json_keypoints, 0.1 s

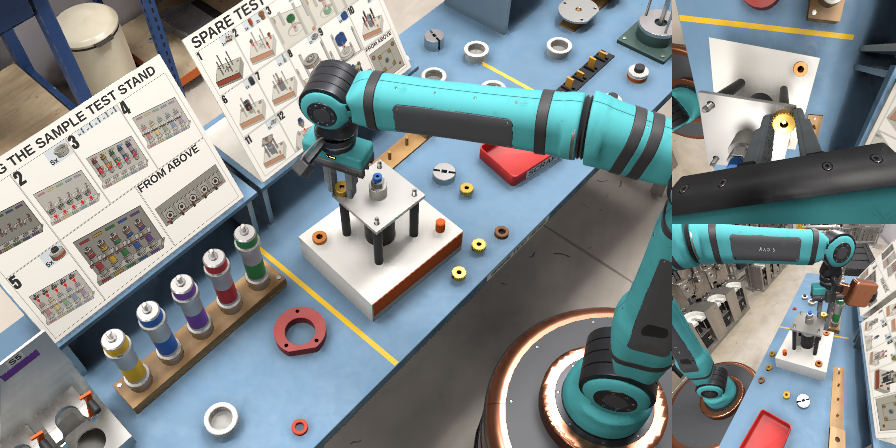R 609 93 202, 0 0 -100, 100 6 0, 26. Camera 134 782 1216, 35 -49 -80, -86 -50 -7
{"arm": {"points": [609.0, 93.5, 322.4, 586.3, 91.6, 202.4, 632.1, 94.6, 202.5]}}

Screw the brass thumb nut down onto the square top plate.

{"arm": {"points": [608.9, 93.6, 322.3, 580.0, 91.8, 202.3, 638.3, 94.5, 202.4]}}
